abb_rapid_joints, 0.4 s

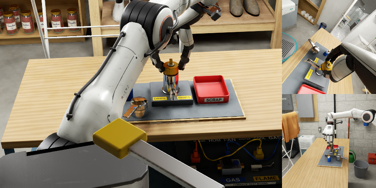R joints 44 54 45 -10 122 -162, 595 -367 132, 0 0 -100, 26 97 0, 39, tips 23 36 177, 35 96 178, 9 96 178, -15 61 79, -31 59 72. Torso joints 503. Camera -642 7 858, 82 -18 -54, -24 -97 -3
MoveAbsJ [43.9,54.5,45.5,-10.0,122.3,-161.8], vmax, fine, tool0;
g_MoveTo 38.6;
Set_thumb [22.7,35.9,176.7];
Set_index [34.6,95.8,178.1];
Set_middle [9.0,95.9,177.6];
Set_ring [-14.7,61.1,79.1];
Set_little [-31.3,59.5,71.8];
Set_torso [502.8];

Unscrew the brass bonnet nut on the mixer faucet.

MoveAbsJ [44.7,51.0,51.4,-3.7,114.2,-153.3], vmax, fine, tool0;
g_MoveTo 43.5;
Set_thumb [22.6,32.7,177.0];
Set_index [34.9,98.7,178.0];
Set_middle [9.1,98.8,177.8];
Set_ring [-15.1,61.6,78.7];
Set_little [-30.5,59.1,72.1];
